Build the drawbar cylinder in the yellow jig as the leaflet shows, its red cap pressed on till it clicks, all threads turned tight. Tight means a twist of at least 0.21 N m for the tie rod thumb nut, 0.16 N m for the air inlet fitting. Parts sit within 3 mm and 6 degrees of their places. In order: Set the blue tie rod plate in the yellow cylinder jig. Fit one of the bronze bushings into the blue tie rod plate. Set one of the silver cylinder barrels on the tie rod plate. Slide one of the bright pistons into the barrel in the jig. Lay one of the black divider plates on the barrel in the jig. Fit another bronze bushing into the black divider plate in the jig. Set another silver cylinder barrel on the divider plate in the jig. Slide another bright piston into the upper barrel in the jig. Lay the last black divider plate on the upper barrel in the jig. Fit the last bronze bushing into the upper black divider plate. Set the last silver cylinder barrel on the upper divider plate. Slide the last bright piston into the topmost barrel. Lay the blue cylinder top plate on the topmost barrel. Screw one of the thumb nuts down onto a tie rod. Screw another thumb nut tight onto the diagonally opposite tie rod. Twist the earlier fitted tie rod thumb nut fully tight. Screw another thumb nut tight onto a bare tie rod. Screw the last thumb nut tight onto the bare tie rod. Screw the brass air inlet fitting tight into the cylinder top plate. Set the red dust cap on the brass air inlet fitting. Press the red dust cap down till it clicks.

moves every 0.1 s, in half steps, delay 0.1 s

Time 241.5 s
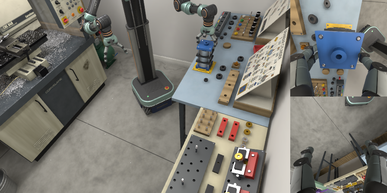C548 R421692521507599491591498541126t500425646i512574647m488574647e369665583 L574709542500600500413500549093t500556646i512445647m488445647e542663614

L499506503
hold
L500496504
L500496504
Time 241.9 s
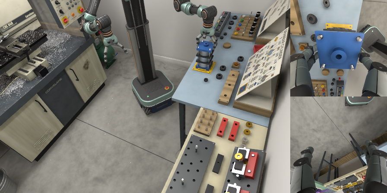C548 R421692521507599490591498541126t500425646i512574647m488574647e369665583 L574710542500600500413500549093t500556646i512445647m488445647e542663614

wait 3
L499500503t500481500i500516500m500516500
Lt500499500i500500501m500500501
Lt500501500i500498500m500498500
L499498503t500502500i500498500m500498500
Lt500503500i500497500m500497500
